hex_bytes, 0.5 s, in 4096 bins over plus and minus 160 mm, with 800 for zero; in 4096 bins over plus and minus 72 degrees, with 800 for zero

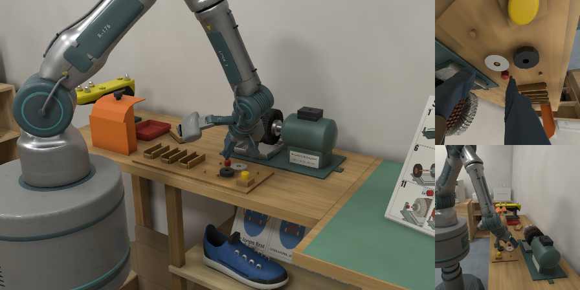R 18 519 1250, -24 76 60, -96 -10 -26, 59. Base. Camera 569, -1 37 93, 100 3 0

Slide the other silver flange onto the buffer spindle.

8F37C18F68097FC7F8572800800800
